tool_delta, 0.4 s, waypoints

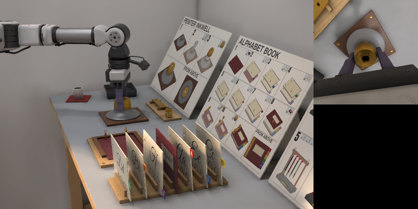R -130 508 1610, 0 100 1, -11 1 -99, 54. Base. Camera 556, -1 30 95, 100 3 0

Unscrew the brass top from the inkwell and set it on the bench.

R500499499500501402490 B499500500
